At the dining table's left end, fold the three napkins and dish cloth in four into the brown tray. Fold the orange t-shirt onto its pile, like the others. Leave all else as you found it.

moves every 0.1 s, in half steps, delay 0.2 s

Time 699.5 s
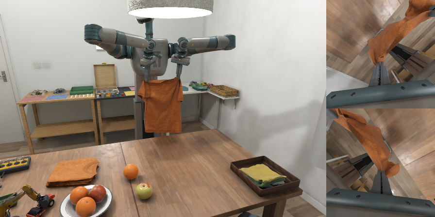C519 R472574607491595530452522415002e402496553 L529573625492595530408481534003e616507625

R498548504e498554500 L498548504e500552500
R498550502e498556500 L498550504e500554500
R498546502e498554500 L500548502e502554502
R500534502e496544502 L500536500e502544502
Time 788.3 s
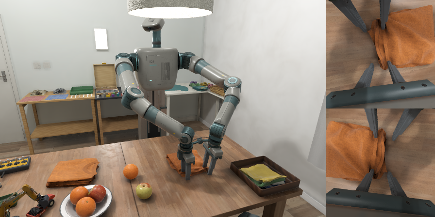C519 R532681484504599515529513405051e460575503 L564681495489599510471488595050e607569550

hold
R497522506504500500490 L495518506506502505492
R497522510506500501490 L493518507507502507483
R496522514508500501491 L492518515511502507500
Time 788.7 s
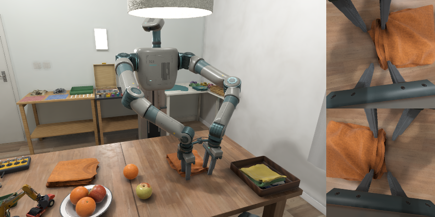C519 R532681484504599515529514405041e461575503 L564681494489599510471488595044e606569550

R496522520510500501490 L490518519511500505490
R494522521512500501490 L489518523513500506500
R493522523514500504490 L489518523515500506492
R492522521516500504493 L489518527517500506500
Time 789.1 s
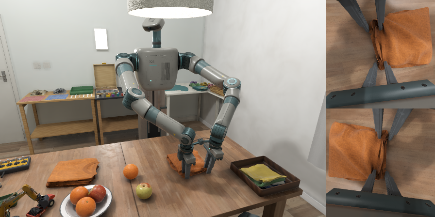C519 R532681485503598521528519406024e462576504 L563681495486598516471481594019e605570550

R491522525518500504490 L491518525519502506491
R491520523514500504490 L491518527517502506490
R491520523510498503492 L492516521511500505494
R492520519506498503494 L494516521508500503495e486512496
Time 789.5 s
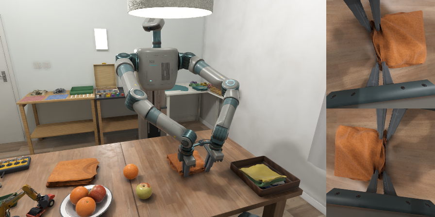C519 R531681486501596529527527408011e465578506 L563681497483596524473472592007e602572549

R494520517504500502494
R494520513502500500495
hold
hold
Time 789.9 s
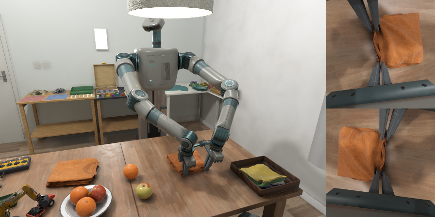C519 R531681487500595531527529408007e466578507 L562681498482595526473470592007e601572548

hold
hold
R495516511498500502500 L497510512500500498500
R495512511496500500500 L497506512498500498500
R495506511494500499500e491494493 L497500512496500498500
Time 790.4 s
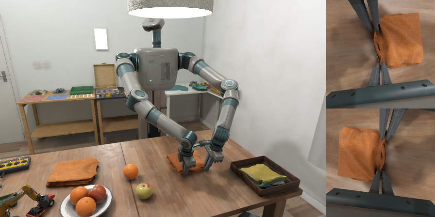C519 R531681488500595530528529408007e466578506 L562681498483595526473470592007e601572548

R495502511 L497496510494500497500
R495496511494500499500 L497490510494500497500
R495490509494500499500 L499484508494500497490
R495484508490500497500 L499480508492500497500
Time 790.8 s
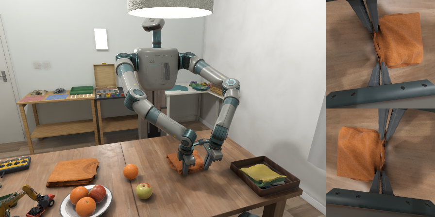C519 R531680488501596528528526408006e463576504 L562680499484596523472474592006e605570549

R495480508488500497500 L499478506489500495500
R495474508486500496500 L497476508487500494500
R497472510487500494500 L495472508487500494500
R495468511487498494500 L497468512486500496500
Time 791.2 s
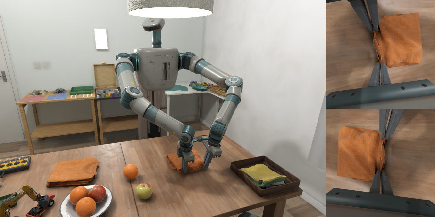C519 R531677490502598521528520406006e458572502 L562677500486598517472480594004e609566551

R497468512487498494500 L497468512486500496500
R497478510490500497500 L497476510
R497488506
L498496502498500500500
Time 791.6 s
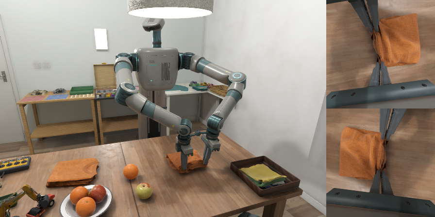C519 R530672491505599513529511405006e452566499 L561672502488599509471488595004e614560553

hold
hold
hold
hold
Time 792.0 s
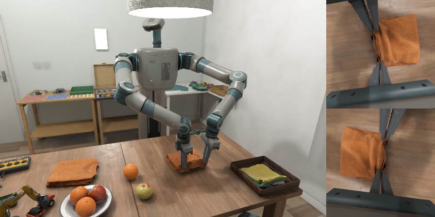C519 R530672491505599513529511405006e452566499 L561671502488599508471489595004e614560554

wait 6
R498496502 L498496502
R497486506496500500500e500486496 L497486506498500498500e500488496
R495472509494500497500e495474491 L497474510494500497500e508476499
R494462513494498497500 L496464514494500497500
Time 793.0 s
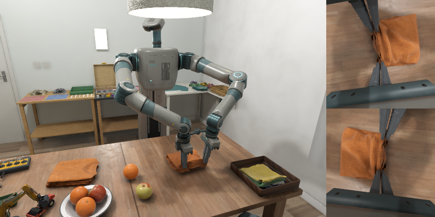C519 R530671492505599512529510405006e452565498 L561670502489599508471490595004e615559553

R494458513494498497500 L494460515494500497500
R496460514494500497500 L494460513492500497500
R494460513494500497500 L494462513492500497500
R494460513494500497500 L495462511492500499500
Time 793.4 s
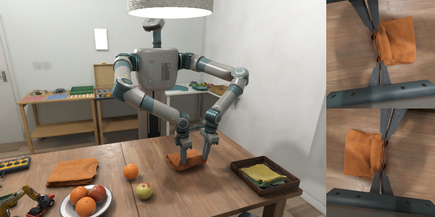C519 R529665493506599508529506405006e449559496 L561664504490599504471493596004e618554555

R494458513492500497500 L494462513494500499500
R496460514492500497500 L494460513494500497500
R494462513 L494462513494500497500
R495472509496500500500 L495474509
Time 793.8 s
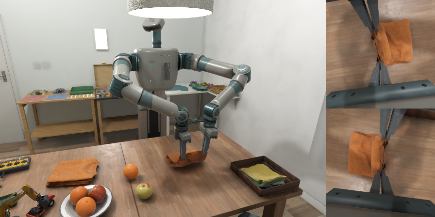C519 R529658495508600504529502404006e446554495 L560658506491600500471498596004e621549557

hold
hold
hold
R500498502
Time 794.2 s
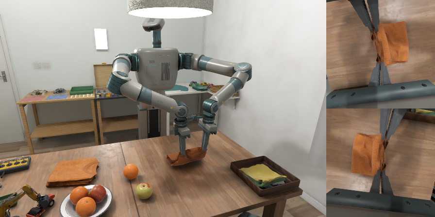C519 R528655496508600503529500404006e445552495 L560655507492600498471500596004e622547557

hold
L498498502498500500500
hold
R497492506 L497492506
R494478513 L496476516
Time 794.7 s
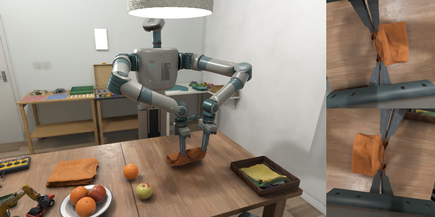C519 R528655497508600503529500404006e445552495 L560655507492600498471500596004e622547558

R491462523e492472495 L493460523e506472505
R491452529 L491452529
R488450533 L488450533
R488450531 L490450533
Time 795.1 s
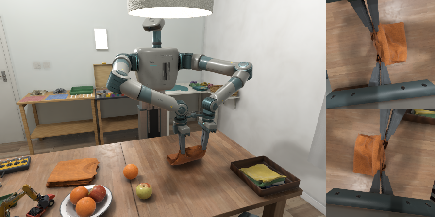C519 R528651499508600502529500404006e444548494 L559651509492600497471500596004e624543559

R488450531 L488450531
R490450531 L488450531
R490450533 L488450531
R488450533 L488450533
